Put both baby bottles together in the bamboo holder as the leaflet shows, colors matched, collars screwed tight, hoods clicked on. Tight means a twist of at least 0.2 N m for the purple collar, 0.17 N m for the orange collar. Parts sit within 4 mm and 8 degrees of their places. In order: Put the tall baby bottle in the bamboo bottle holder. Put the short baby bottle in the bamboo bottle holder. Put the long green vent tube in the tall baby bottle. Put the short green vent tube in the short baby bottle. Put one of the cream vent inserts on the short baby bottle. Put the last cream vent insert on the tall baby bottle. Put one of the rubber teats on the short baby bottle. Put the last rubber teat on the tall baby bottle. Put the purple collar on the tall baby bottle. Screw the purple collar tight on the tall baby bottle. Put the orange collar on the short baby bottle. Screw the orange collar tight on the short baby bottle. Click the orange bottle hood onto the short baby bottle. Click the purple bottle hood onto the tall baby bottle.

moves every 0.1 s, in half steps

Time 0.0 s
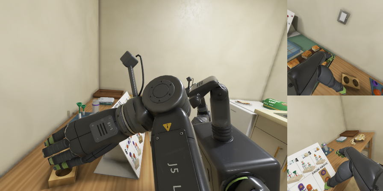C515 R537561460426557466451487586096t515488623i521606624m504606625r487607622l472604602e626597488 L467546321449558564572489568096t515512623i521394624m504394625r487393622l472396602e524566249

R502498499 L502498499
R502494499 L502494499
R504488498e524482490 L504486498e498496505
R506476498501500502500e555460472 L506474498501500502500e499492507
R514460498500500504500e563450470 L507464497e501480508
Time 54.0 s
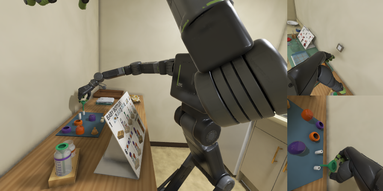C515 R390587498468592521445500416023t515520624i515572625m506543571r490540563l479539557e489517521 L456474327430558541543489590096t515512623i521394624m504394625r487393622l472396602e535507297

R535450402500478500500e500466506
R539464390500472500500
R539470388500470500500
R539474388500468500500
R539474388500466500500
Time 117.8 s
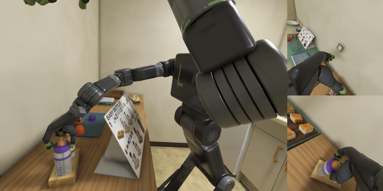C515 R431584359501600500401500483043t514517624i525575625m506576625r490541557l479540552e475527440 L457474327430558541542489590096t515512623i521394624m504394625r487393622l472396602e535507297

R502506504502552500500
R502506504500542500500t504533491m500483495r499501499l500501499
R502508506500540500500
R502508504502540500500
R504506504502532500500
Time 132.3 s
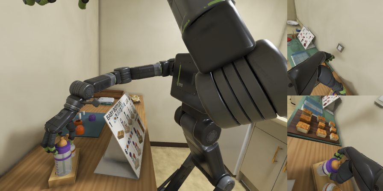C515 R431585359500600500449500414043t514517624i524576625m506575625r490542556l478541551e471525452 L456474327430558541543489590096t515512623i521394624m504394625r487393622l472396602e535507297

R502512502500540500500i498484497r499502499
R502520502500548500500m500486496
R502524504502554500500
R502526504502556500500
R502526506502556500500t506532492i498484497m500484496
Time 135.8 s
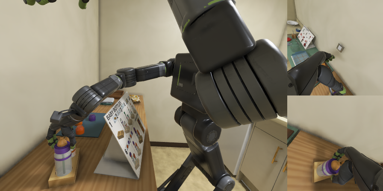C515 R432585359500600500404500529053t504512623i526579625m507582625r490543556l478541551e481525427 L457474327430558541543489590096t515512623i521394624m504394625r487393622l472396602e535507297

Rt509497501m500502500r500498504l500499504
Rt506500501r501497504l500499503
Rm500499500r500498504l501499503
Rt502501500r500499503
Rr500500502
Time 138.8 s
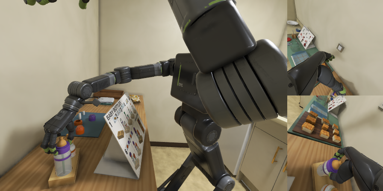C515 R431585358499600500460499408043t514518624i524576625m506577625r490540561l479540555e472525452 L457474327429558541543489590096t515512623i521394624m504394625r487393622l472396602e535507297

R502532504502542500500e500494492
R500534506502554498500t505534490i498483496r500501497l500501498e500496488
R498536506502556498500
R498538508502558498500
R498536510504556498500r499501499l500501499
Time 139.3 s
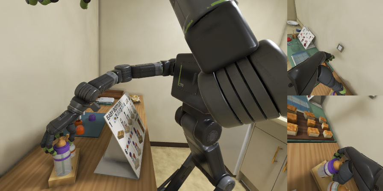C515 R432586357499600499429498430041t501519622i525573624m507577625r490541557l479540552e471523450 L457474327429558541542489590096t515512623i521394624m504394625r487393622l472396602e535507297

R496536512504546498500
R496534514504534498500t517531493i497488498r500501499l500501499
R496534514504526496500
R498534514502524496500t518529494i497489498m498485496r500501499
R498534514502524496500t519528495
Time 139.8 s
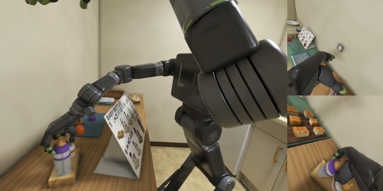C515 R432586357499600499414498449039t496520621i526572624m508577624r490542556l478542551e472524446 L457474327429558541542489590096t515512623i521394624m504394625r487393622l472396602e535507297

R498534514504524496500m498486497
R498534514504526496500t519527496i497490499r500501500
R498532514504526496500
R498532514502524498500e508510486
R498532514502524498500e508508484
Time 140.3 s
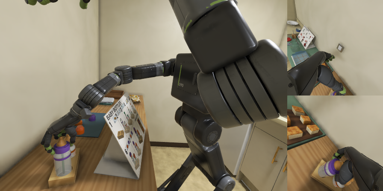C515 R432586357499600499407499464039t495521621i526572625m508577624r490543556l478542551e473524443 L457474327429558541543489590096t515512623i521394624m504394625r487393622l472396602e535507297

R498530514502524498500t520525496i497491498m498487497
R498530514504524496500t520524497
hold
R500530512
Rt519526496i497490498m498486497
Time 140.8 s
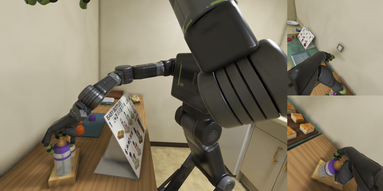C515 R431586358499600500403499474039t496521621i526572625m507577624r490543556l478542551e474523441 L457474327429558541543489590096t515512623i521394624m504394625r487393622l472396602e535507297

hold
R500530512t519527496i496489498
R500518512t510514499i498494499m499493498
R500496512500502500500t499500500i501500500m500499500
R500486512500500500500t500499500i500501500m500501500
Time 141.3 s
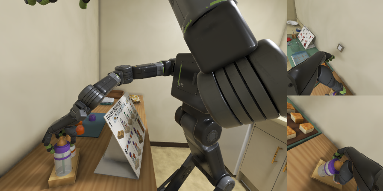C515 R432586358499600500403499475041t496520621i526573625m507578624r490543556l478542551e474523441 L457474326430558541543489590096t515512623i521394624m504394625r487393622l472396602e535507297

R500488508t500499500i500501500m500501500
R502480508t501499500i500502500m500502500
R502460512t500498500i500502500m500502500
R490452538t508490501i499509500m500508500r500498503l501498502
R475468574500496500500t513491503m499507501r500497504l501498503e477478570
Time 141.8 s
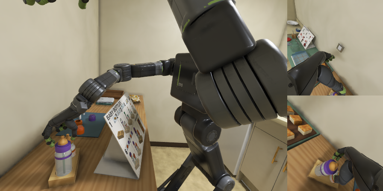C515 R431580361499600500403499475050t498515621i526578625m507582625r490542557l478541552e472520445 L457474326429558541543489590096t515512623i521394624m504394625r487393622l472396602e535507297

R463492604500494500500t514494503i498506501m499503501r500498506l500498505e477490600
R457504618500494500500t510499502m499499501l500499504e481492606
R457510618500494498500t506501501m500498500
R459516616500492498500t504501500r500500502l501500502
R461518614500490498500r500500502
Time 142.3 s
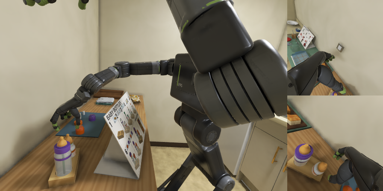C515 R421581388499600500405499470060t514509624i524584626m506585626r490540563l479539557e469518470 L456474327430558541543489590096t515512623i521394624m504394625r487393622l472396602e535507297

R461520614500492500500t501500500r500500502l500500502e509502594
R461522614500492500500r500500502e513500586
R461524614500492500500e517500582
R461526614500492500500e521504578
R459526612500492500500e523504570
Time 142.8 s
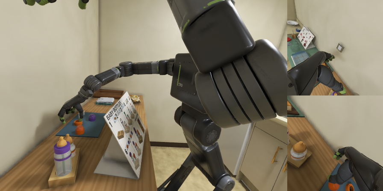C515 R412586415500600500407500463060t515509624i524584626m507584626r490540566l478539559e473519492 L456474327430558541542489590096t515512623i521394624m504394625r487393622l472396602e535507297

R461528612500492500500e523504562
R459530614500492500500
R461532612500492500500
R461534612500492500500
R463536608500494500500
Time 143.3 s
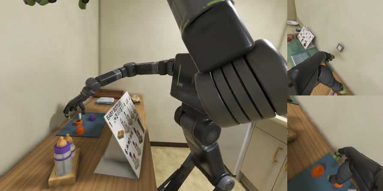C515 R403594443500600500410500456060t515509624i524584626m507584626r490540566l478539559e479521505 L456474327430558541543489590096t515512623i521394624m504394625r487393622l472396602e535507297

R463540606500494500500
R469540588
R477540566
R488532540
R496516518
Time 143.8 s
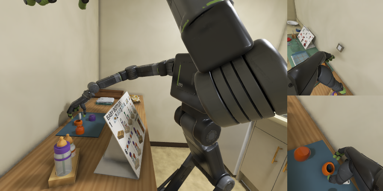C515 R396604462501600500411500454060t515509624i524584626m507584626r490540566l478539559e481526508 L456474327430558541542489590096t515512623i521394624m504394625r487393622l472396602e535507297

hold
hold
hold
hold
R502496496
hold
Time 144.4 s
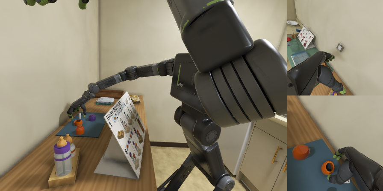C515 R396605463500600500411500454060t515509624i524584626m507584625r490540566l478539559e481527507 L456474327430558541543489590096t515512623i521394624m504394625r487393622l472396602e535507297

R502496496
hold
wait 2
R504510500t500498500i500502500m500501500e494500492
R504524500
R504536500
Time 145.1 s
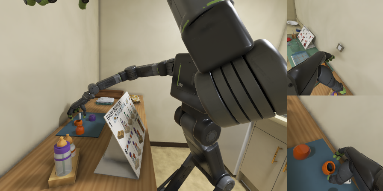C515 R396607462500600500411500454062t514508624i524585626m507585625r490540566l478539559e481527506 L456474327430558541542489590096t515512623i521394624m504394625r487393622l472396602e535507297

R502540500m500501500
R502538500
R502528498
R502514500
R504504500
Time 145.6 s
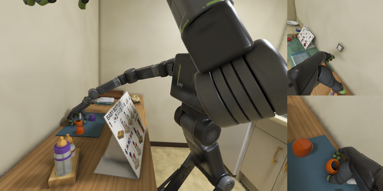C515 R396615462500600500411500454063t514508624i524586626m507586625r490540566l478539559e480532503 L456474327430558541542489590096t515512623i521394624m504394625r487393622l472396602e535507297

hold
hold
hold
R502496500500498502500t501506500i500496500m500494500
Rt501511500i500490500m500489500
R502498500500496500500t500512500i500489500m500488500
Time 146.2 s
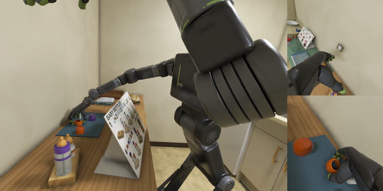C515 R396615462499600500412500453049t515515625i524579626m507578626r490540566l478539559e481532503 L456474327430558541542489590096t515512623i521394624m504394625r487393622l472396602e535507297

Rt500511500i500489500m500495500
R502498498500496500500t500499500i500499500m500499500
R504494498500496500500t501508499i499496499m500495499r500500499
R506476492500494500500t501518497i498492498m499491497r500500497l501500498
R510454480500492500500t502524495i498489498m499488497
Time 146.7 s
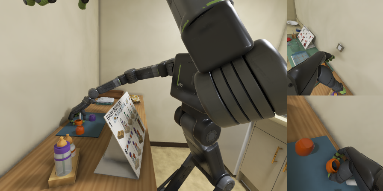C515 R396613461500600500414500450045t515516625i524575625m506576625r490540564l479539558e481532504 L456474327430558541542489590096t515512623i521394624m504394625r487393622l472396602e535507297

R517438454500488500500m500489497r500500497l501501497
R529434432500482500500t502525495i499488498m500487497r500500497
R535434414500476500500t501524495l501500498e488464496
R537436406500472500500r500500497l500500498
R537442402500468500500
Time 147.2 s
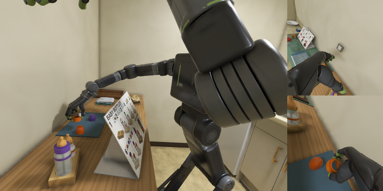C515 R402598444500600500424500435044t515516624i524575626m506576626r490540560l479540554e479524505 L456474327430558541542489590096t515512623i521394624m504394625r487393622l472396602e535507297

R539446402500466500500r500501497l500500498
R539446402500466500500
R541448400500466500500l500501498
R541452400500466500500r499501498e479486454
R541454398500466500500e479486448
